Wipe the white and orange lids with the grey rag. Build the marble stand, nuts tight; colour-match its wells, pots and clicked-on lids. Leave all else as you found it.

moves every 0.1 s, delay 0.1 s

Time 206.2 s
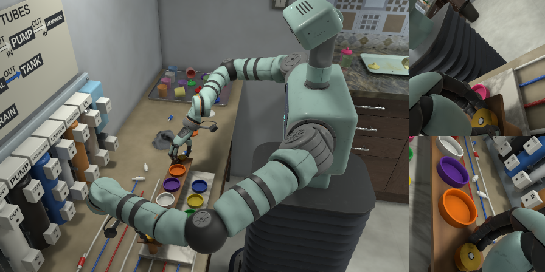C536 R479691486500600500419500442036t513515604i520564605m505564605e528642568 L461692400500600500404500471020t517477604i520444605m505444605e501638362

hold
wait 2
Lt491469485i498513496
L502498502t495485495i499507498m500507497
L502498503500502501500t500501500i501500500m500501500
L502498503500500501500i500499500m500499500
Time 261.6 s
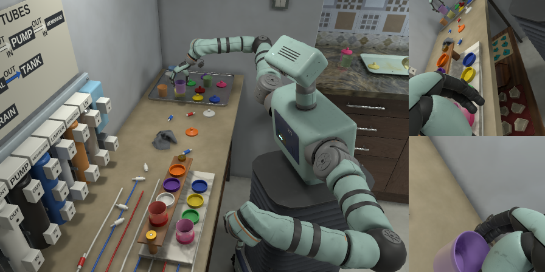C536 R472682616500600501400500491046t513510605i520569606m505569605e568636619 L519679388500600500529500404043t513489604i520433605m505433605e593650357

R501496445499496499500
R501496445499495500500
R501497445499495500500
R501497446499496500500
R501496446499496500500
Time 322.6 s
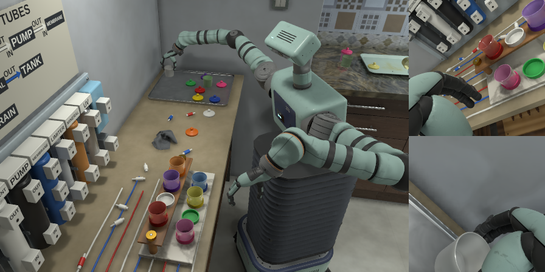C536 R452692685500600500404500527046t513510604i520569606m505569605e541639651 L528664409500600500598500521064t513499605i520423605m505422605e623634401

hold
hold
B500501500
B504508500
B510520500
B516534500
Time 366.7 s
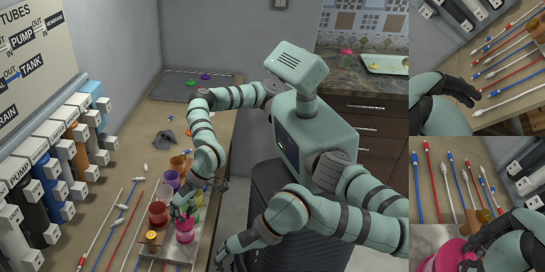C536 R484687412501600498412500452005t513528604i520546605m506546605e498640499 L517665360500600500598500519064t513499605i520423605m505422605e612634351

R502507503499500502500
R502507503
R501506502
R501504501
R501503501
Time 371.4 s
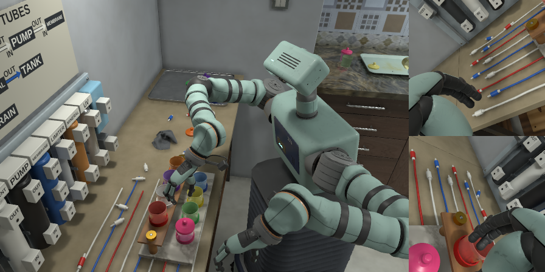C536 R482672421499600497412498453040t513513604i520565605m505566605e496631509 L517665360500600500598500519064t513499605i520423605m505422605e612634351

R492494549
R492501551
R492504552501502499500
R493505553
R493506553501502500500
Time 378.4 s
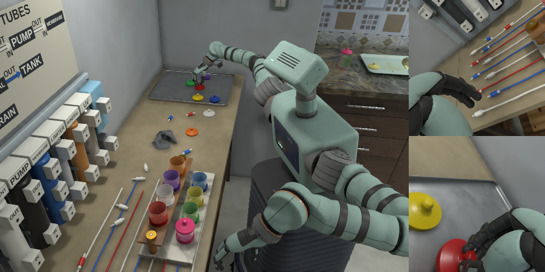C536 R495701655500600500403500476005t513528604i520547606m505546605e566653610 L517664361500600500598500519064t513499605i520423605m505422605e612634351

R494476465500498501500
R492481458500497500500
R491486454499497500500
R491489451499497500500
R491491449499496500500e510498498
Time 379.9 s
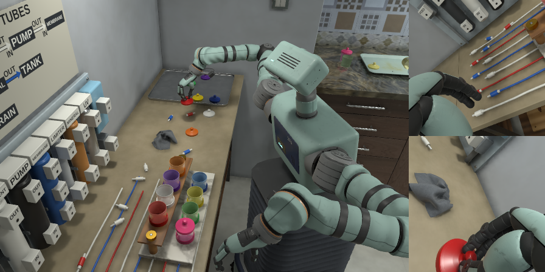C536 R480681578501600501408501460005t513528604i520547605m505546605e571641608 L517665361500600500598500519064t513499605i520423605m505422605e612634351

R493491450499497501500e470489498
R494492449499496500500e466489496
R494492449499496500500
R493491449499497500500t501515495i498490496
R494492449499497500500
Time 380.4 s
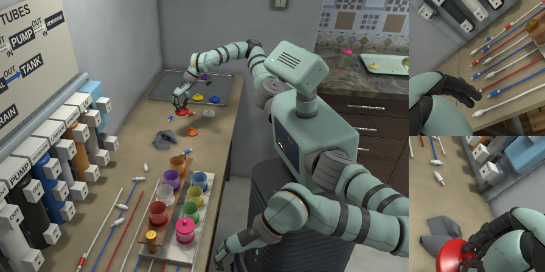C536 R476678553500600501411501455005t513528604i520547605m505546605e553635607 L517664361500600500598500519064t513499605i520423605m505422605e612634351

R495492449499496500500
R495491450500496501500
R495491450500497501500
R495492449499497500500e459487473
R495492449499497500500e461485468
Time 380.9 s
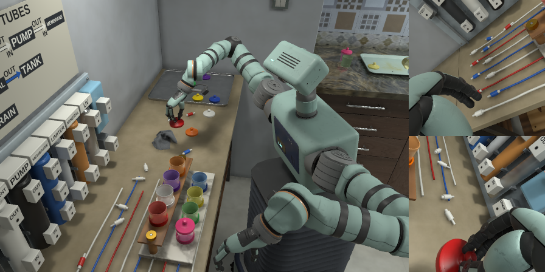C536 R472673521500600501414501449005t512528604i520546605m505546605e530628597 L517664361500600500598500519064t513499605i520423605m505422605e612634351

R496491450499497500500
R496491450499497501500
R496492450500496501500
R496492450500496500500
R497491449499497500500
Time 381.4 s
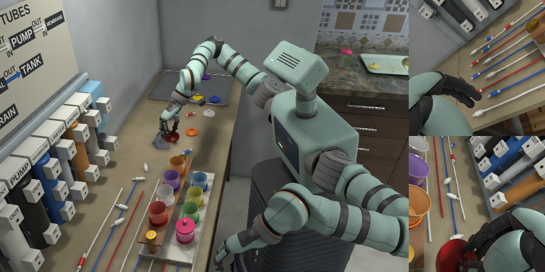C536 R469670492501600501417501444005t512528604i520546605m505546605e510621577 L517664361500600500598500519064t513499605i520423605m505422605e612634351

R497491450499497501500
R497492450499497501500
R497492450499497500500e487494453
R496491451499497500500
R497491451499497501500
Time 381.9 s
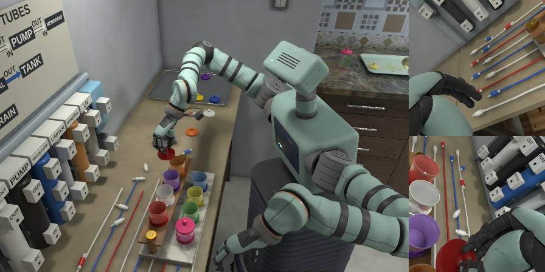C536 R467666463501600501421502439005t512528604i520546605m505546605e499617551 L517665360500600500598500519064t513499605i520423605m505422605e612634351

R497491450499496501500
R497492450499496501500
R497495451499497501500
R497498451499497501500
R497506454499497501500
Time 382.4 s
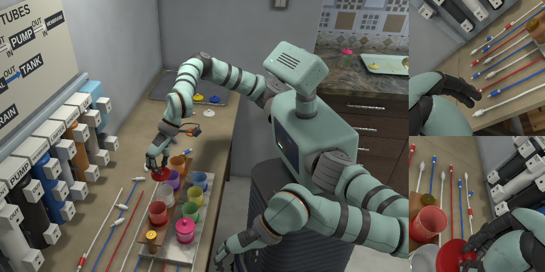C536 R466662435501600501425502434005t512528604i520546605m505546605e497618523 L517665360500600500598500519064t513499605i520423605m505422605e612634351

R497516461499497501500
R498519475
R498518490
R499511499
hold
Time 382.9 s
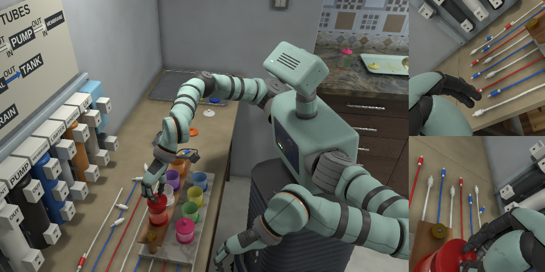C536 R465671416501600501427501431005t512528604i520546605m505546605e499627505 L517665360500600500598500519064t513499605i520423605m505422605e612634351

hold
hold
hold
hold
R500499503
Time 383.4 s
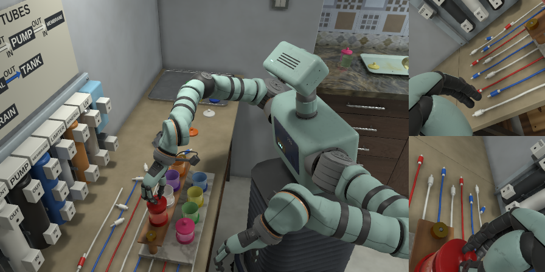C536 R464672416500600501427501431005t512528604i520546605m505546605e499627505 L517665360500600500598500519064t513499605i520423605m505422605e612634351

R501499504
hold
hold
R501499502
R501502502497500500500
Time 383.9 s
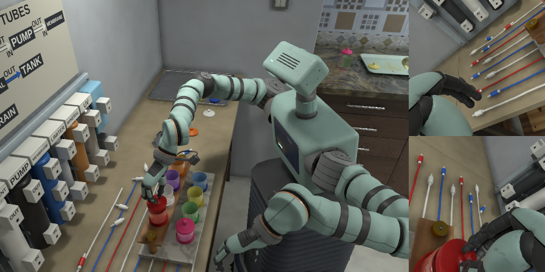C536 R464672417500600501427500431005t512528604i520546605m505546605e498627506 L517665360500600500598500519064t513499605i520423605m505422605e612634351

R501506502496500501500
R501507502497500501500e498503504
R501505502e500500499
R501503501t503516495i498489496e500503499
R501503501e499505498
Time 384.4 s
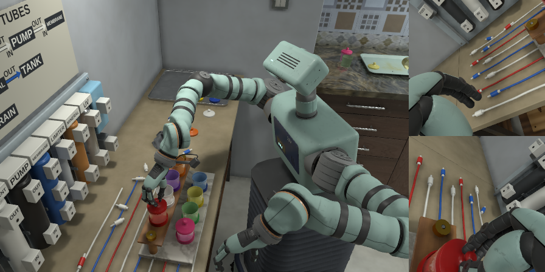C536 R464675417499600496427497431005t512528604i520546605m505546605e497628508 L517664360500600500598500519064t513499605i520423605m505422605e612634351

R501503502
R501505502
R501508501t503518494i497491496m500495498
R501508501
R501511502
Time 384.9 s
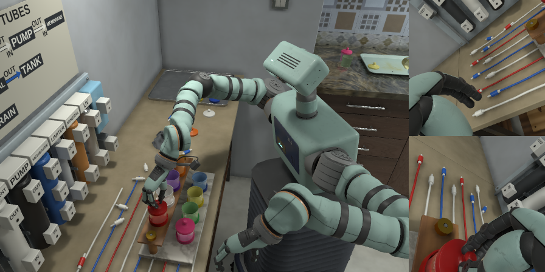C536 R464677417499600496427496431005t512527605i520546605m505545605e497629508 L517664360500600500598500519064t513499605i520423605m505422605e612634351

R500514502t502517494i499492497m500493497
R500514501
R500512501
R500506501
R500500501
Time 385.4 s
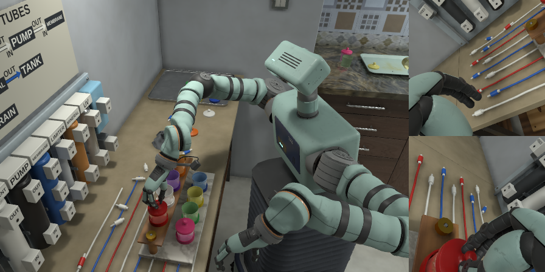C536 R464677417499600496427496431005t513528605i521546606m505545605e497630508 L518665361500600500598500519064t513499605i520423605m505422605e612634351

R501499501
hold
hold
hold
Rt501513496i498494498m500495497
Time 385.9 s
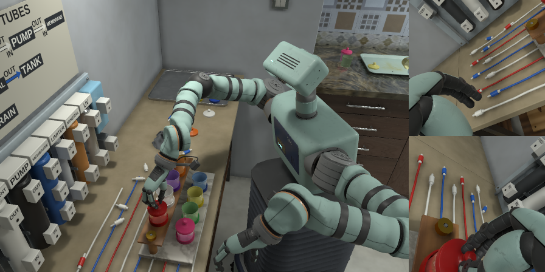C536 R464677417499600496427497431005t513528605i521546606m505545605e497629508 L517665360500600500598500519064t513499605i520423605m505422605e612634351

Rt500504499i499498499m500498499
Rt500499500i500501500m500501500
R501499502t500499500i500501500m500501500
Rt500498500i500502500m500502500
Rt500498500i500502500m500503500
Rt500495499i500507499m500508500
Rt500490499i500512499m500515500
Rt500486500i499516500m500522500
Rt500491500m500515500
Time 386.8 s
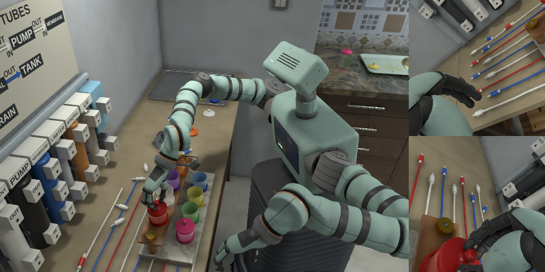C536 R464677417499600496427497431015t512523604i521552605m505551605e497629508 L517665360500600500598500519064t513499605i520423605m505422605e612634351

Rm500506500
Ri500502500m500499500
hold
hold
R501497501
R501488501
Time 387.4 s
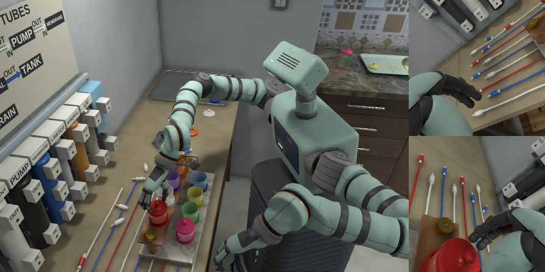C536 R464677417499600496427497431041t512513604i520566606m505566605e497629508 L517665360500600500598500519064t513499605i520423605m505422605e612634351

R501479503
R502472511500499500500
R504471522
R506480534500498500500
R507489543500498500500e496487540
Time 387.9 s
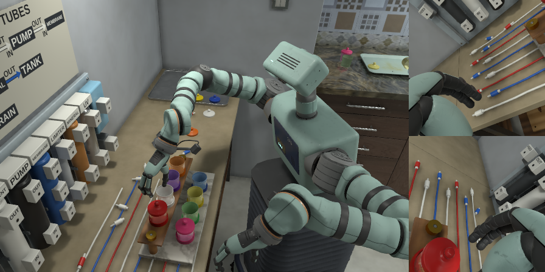C536 R465666423499600496428497430041t512513604i520566606m505566605e497624513 L517665360500600500598500519064t513499605i520423605m505422605e612634351

R508498548501498500500
R509503551501497500500
R510507552501497499500
R509510553501497499500
R509511554501497499500
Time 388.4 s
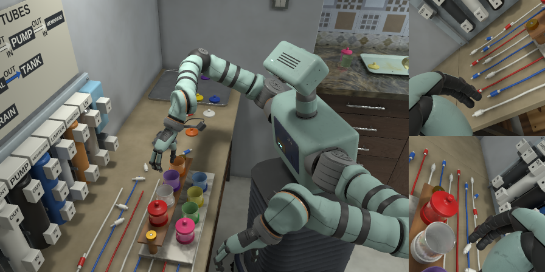C536 R470667450499600497432497427041t512513604i520566606m505566605e496620540 L517665360500600500598500519064t513499605i520423605m505422605e612634351

R510511555501497499500
R510511555501497499500
R509511554501497499500
R509511554501497500500
R509511554502497500500
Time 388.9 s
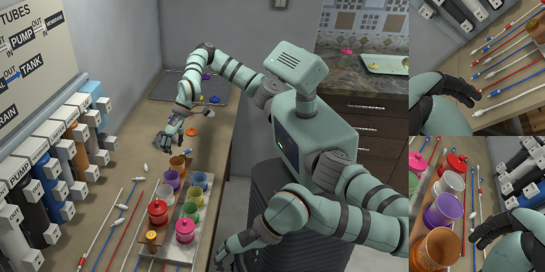C536 R474673479499600497436497423041t512513604i520566606m505566605e503625569 L517665360500600500598500519064t513499605i520423605m505422605e612634351

R509511554502497499500
R509511554501497499500
R510510553501497499500
R510510553501497499500
R509511554501497500500
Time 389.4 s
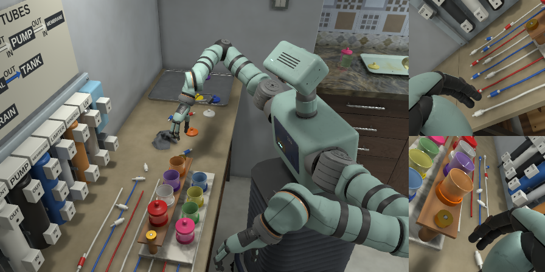C536 R479679508499600498441498420041t512513604i520566606m505566605e521630593 L517664361500600500598500519064t513499605i520423605m505422605e612634351

R509511554501497500500
R509512554501497499500
R509513553501498499500
R508516552501498499500e537504510
R508519550501497500500
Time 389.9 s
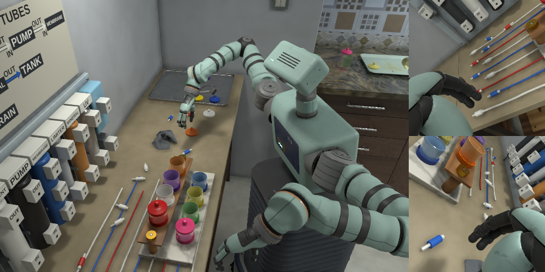C536 R483687538500600499445499417041t512513604i520566606m505566605e547632605 L517664361500600500598500519064t513499605i520423605m505422605e612634351

R508524545501497500500
R507528537
R504527524501499500500
R502520511501499500500
R501510503
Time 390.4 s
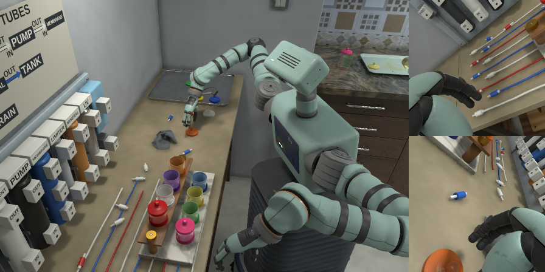C536 R486701557500600499448499415041t512513604i520566606m505566605e559634607 L517664361500600500598500519064t513499605i520423605m505422605e612634351

R501502501
hold
hold
hold
hold
R501499499
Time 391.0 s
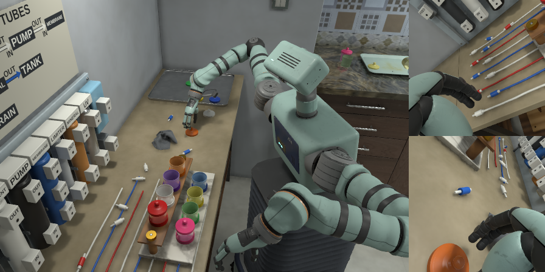C536 R486703557500600500448500415041t512513604i520566606m505566605e558634607 L517664361500600500598500519064t513499605i520423605m505422605e612634351

R501499498
hold
hold
hold
R500502500t500505500i500494500m500496500
R500506500
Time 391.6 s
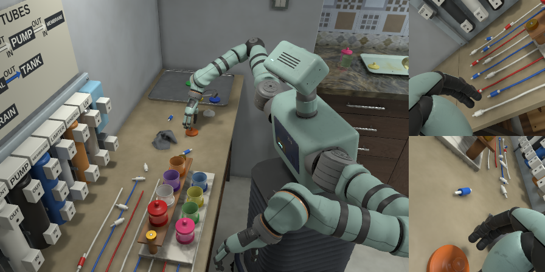C536 R486703557500600500448500415041t512513604i520566606m505566605e558634607 L517664361500600500598500519064t513499605i520423605m505422605e612634351

R501509501m500496500
R501510501t500504500i500494499m500496500
R501508500i500494500m500496500
R501504500t500503500m500496500
R501501500t500503500i500496500m500496500
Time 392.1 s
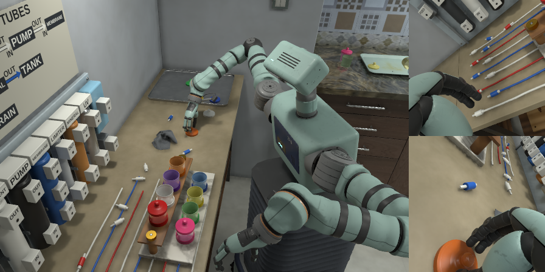C536 R486708557500600500448500415027t512519604i520557605m505560605e556634607 L517664361500600500598500519064t513499605i520423605m505422605e612634351

Rt500504500i500495500m500496500
Rt500504500i500495500m500496500
Rt500504500i500495500m500496500
Rt500504500i500494500m500496500
Rt500504500i500494500m500496500
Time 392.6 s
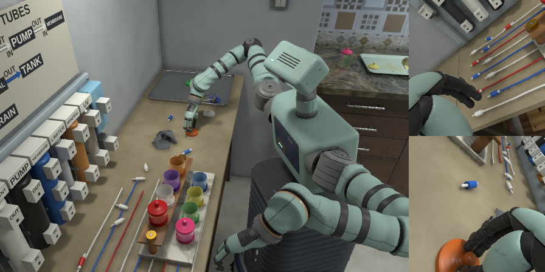C536 R486709557500600500448500415016t513523604i520550606m505554605e555634607 L517664361500600500598500519064t513499605i520423605m505422605e612634351

Rt500504500i500494500m500496500
Rt500499500i500494499m500496500
Rt500499500i499499499m500496500
Rm500496500
Rm500496500
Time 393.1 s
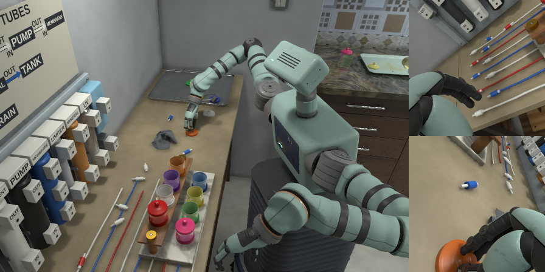C536 R486709557500600500448500415010t512524605i521544606m505548605e555634607 L517664361500600500598500519064t513499605i520423605m505422605e612634351

Rm500495500
Rm500495500
Rt501508498i500497499m500498498
R501498500t501515496i499495498m500496497
R501490499t502520494i498493497m500494496
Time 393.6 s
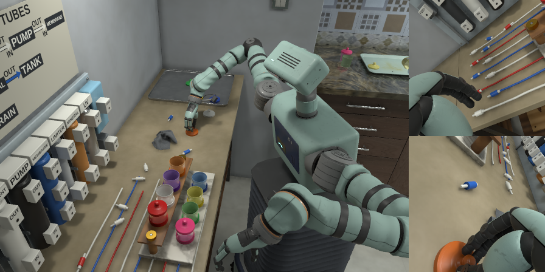C536 R486708557500600500448500415009t513523605i520545605m505545606e555634607 L517664361500600500598500519064t513499605i520423605m505422605e612634351

R500480496t501517495i498493497
R499475484i498492497m499492496
R498474471
R496475460
R495477454
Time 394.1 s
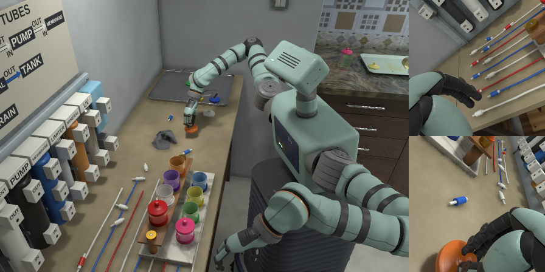C536 R485699550500600500448500415006t513526604i520544605m505545605e555633607 L517664361500600500598500519064t513499605i520423605m505422605e612634351

R494479452
R495480451
R496480450
R495479451
R495479451e458493476
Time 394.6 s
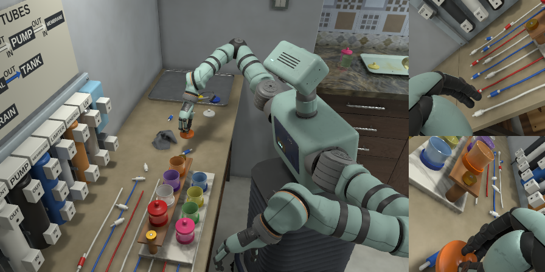C536 R482688523500600501448501415006t513526604i520544605m505545605e536632601 L517664361500600500598500519064t513499605i520423605m505422605e612634351

R495480450e459490472
R495480451499500500500e461490468
R495479451e464490465
R495479451e467489462
R495480451e471488460
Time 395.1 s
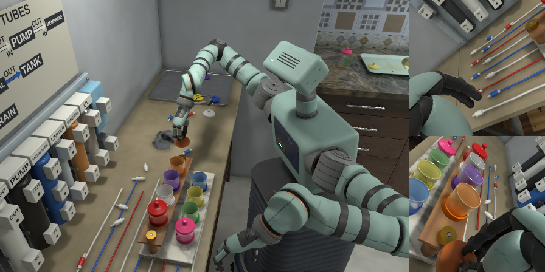C536 R479677495501600500448501415006t513526604i520544605m505545605e514627585 L517665361500600500598500519064t513499605i520423605m505422605e612634351

R495483452e475489459
R495488456e479492460
R497496468
R498504482
R499505493
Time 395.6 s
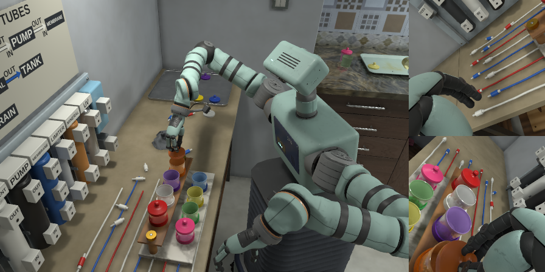C536 R476670470501600500448501415005t513526604i520544605m505545605e501622563 L517665360500600500598500519064t513499605i520423605m505422605e612634351

hold
R501499502499500500500
hold
hold
hold
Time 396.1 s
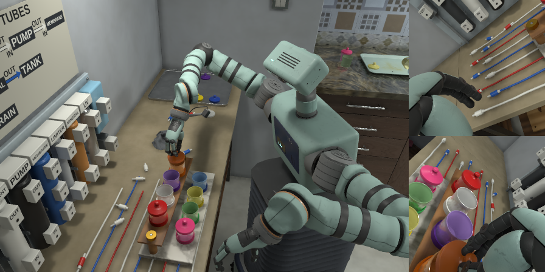C536 R475672468500600499448500415005t513526604i520544605m505545605e500623561 L517665360500600500598500519064t513499605i520423605m505422605e612634351

R501499502
R501499503
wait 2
R501498501
hold
R501501502498500500500t500515495m500493497
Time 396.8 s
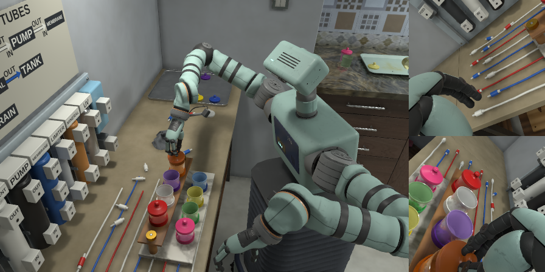C536 R475672468500600499448500415005t513526604i520544605m505545605e500623562 L517665360500600500598500519064t513499605i520423605m505422605e612634351

R502506503496500500500
R503507503496500500500
R502506503
R501504502
R501504501
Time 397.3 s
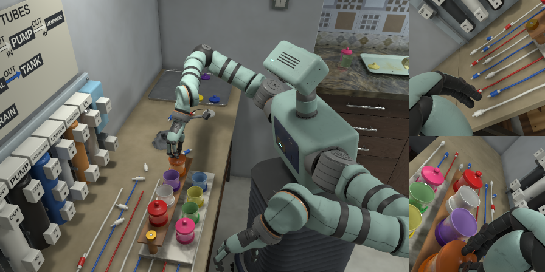C536 R476675469501600495448496415006t512527604i520544605m505546605e500625564 L517664361500600500598500519064t513499605i520423605m505422605e612634351

R501504500
R501504501
R501505501
R501507502
R500510502t502516495m500494497
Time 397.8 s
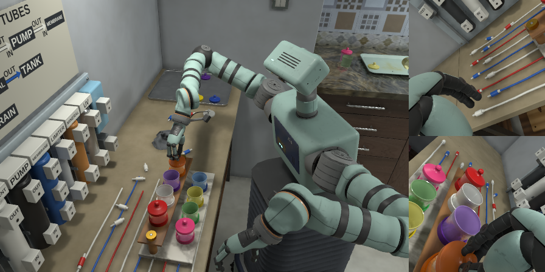C536 R476677469500600495448495415006t512526604i520543605m505545605e500626564 L517664360500600500598500519064t513499605i520423605m505422605e612634351

R500512502
R500514502
hold
R500510501
R500503501
